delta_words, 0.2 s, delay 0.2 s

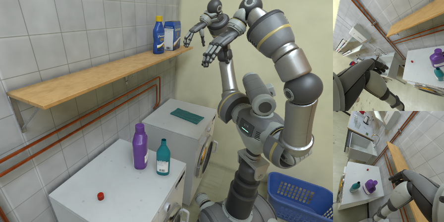R 157 159 1045, 2 100 1, -94 2 -34, 81, tips 13 -10 103, 18 89 104, 3 90 105, -11 90 102, -24 88 86. L 186 165 699, 2 100 1, 94 -2 34, 81, tips 13 10 103, 18 -89 104, 3 -89 105, -11 -90 102, -24 -88 86. Camera 910, 1 47 88, 100 -3 0

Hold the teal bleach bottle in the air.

R left 2 down 40 near 2 tipaway 0 L left 3 down 40 near 1 tipaway 0
